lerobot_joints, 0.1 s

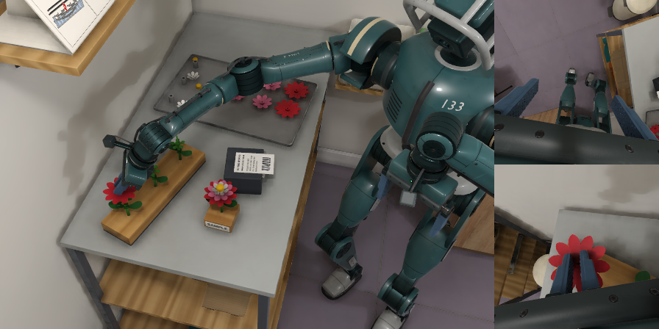R joints 77 38 -73 45 51 -65 -132, 692 -470 163, 45 -34 -83, -60 -80 1, 12. L joints 112 38 -77 104 -66 110 -108, 390 147 400, 0 0 -100, 0 -100 0, 110. Torso joints 423. Base. Camera 997 346 1197, -44 -47 -76, -73 68 0
{"right_j1.pos": 76.9, "right_j2.pos": 38.5, "right_j3.pos": -72.9, "right_j4.pos": 45.2, "right_j5.pos": 51.5, "right_j6.pos": -64.8, "right_j7.pos": -131.8, "right_grip.pos": 11, "left_j1.pos": 111.7, "left_j2.pos": 38.4, "left_j3.pos": -77.3, "left_j4.pos": 103.9, "left_j5.pos": -65.9, "left_j6.pos": 110.2, "left_j7.pos": -108.1, "left_grip.pos": 100, "t1.pos": 422.7, "forward.pos": 0.0, "left.pos": 0.0, "turn_left.pos": 0.0}

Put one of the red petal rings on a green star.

{"right_j1.pos": 76.4, "right_j2.pos": 38.4, "right_j3.pos": -72.9, "right_j4.pos": 45.1, "right_j5.pos": 51.4, "right_j6.pos": -64.2, "right_j7.pos": -131.6, "right_grip.pos": 0, "left_j1.pos": 111.8, "left_j2.pos": 38.4, "left_j3.pos": -77.3, "left_j4.pos": 103.9, "left_j5.pos": -65.9, "left_j6.pos": 110.2, "left_j7.pos": -108.1, "left_grip.pos": 100, "t1.pos": 422.7, "forward.pos": 0.0, "left.pos": 0.0, "turn_left.pos": 0.0}
